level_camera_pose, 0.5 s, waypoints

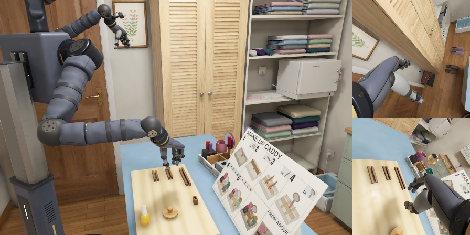R -31 487 864, 6 100 -3, 61 -1 79, 32, tips 15 23 124, 24 70 125, 6 70 125, -10 41 66, -21 39 60. L -331 55 1554, 0 100 0, -49 0 -87, 96, tips 15 12 123, 21 -106 124, 4 -106 125, -13 -107 122, -28 -104 102. Base. Camera 632, -1 32 95, 100 3 0
R492622466506600497561499579032t500500500i500500500m500500500r500500500l500500500 L417514638500600500451500413096t500500500i500500500m500500500r500500500l500500500 B500500500

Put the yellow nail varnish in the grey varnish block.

R468629423500600500561500579032l500499499
